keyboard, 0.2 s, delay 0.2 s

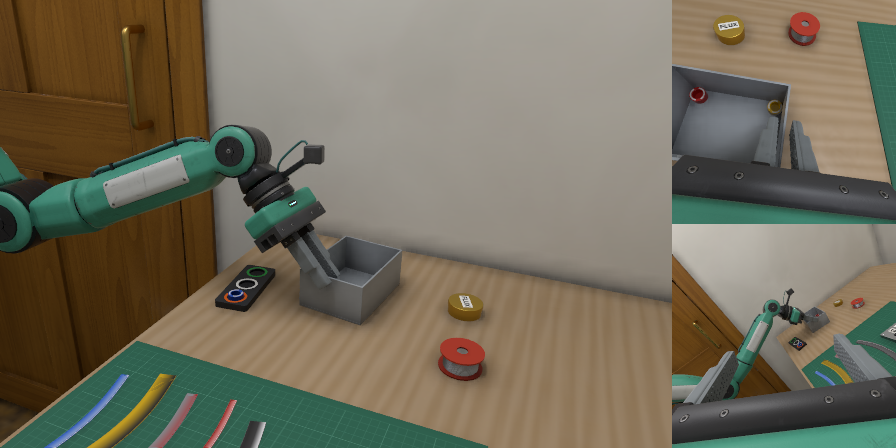R -359 137 280, 61 7 79, 72 38 -58, 110. L -2 351 652, 59 74 -32, -49 1 -87, 15. Camera 410, 1 39 92, 100 -4 0

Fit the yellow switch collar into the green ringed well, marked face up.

L> d5 r12 w4 i2 e7 l1
